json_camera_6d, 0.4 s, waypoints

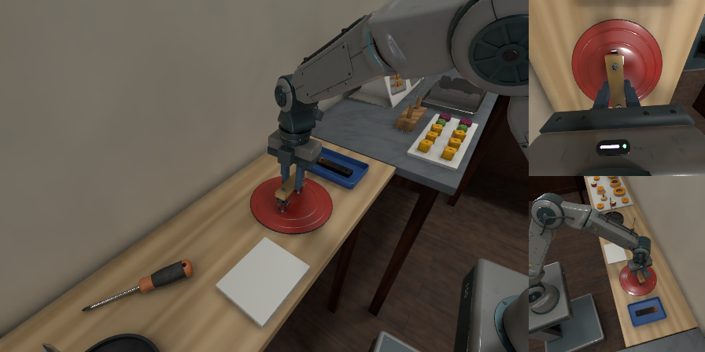R 67 14 673, 2 78 63, 82 35 -45, 25. Base. Camera 507, -2 -78 -63
{"arm": {"position": [0.067, 0.014, 0.673], "rotation": [0.566, -0.525, 0.636, 0.824, 0.346, -0.449], "gripper": 0.025}, "base": [0.000, 0.000, 0.000]}

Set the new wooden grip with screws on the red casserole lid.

{"arm": {"position": [0.067, 0.023, 0.681], "rotation": [0.566, -0.524, 0.636, 0.824, 0.345, -0.450], "gripper": 0.000}, "base": [0.000, 0.000, 0.000]}
